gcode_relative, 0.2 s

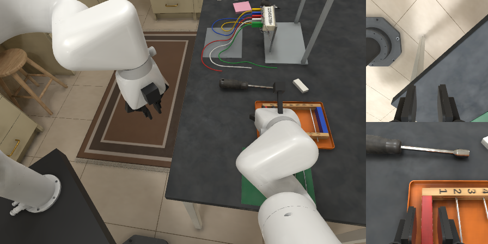R 757 -12 864, 57 55 -61, 69 -72 0, 22. L 478 179 971, 0 0 -100, 100 -7 0, 22. Camera 357 -184 1442, 27 48 -84, 76 -64 -12

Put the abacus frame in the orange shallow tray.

T1 G91 G1 X0.2 Y0.4 Z32.9
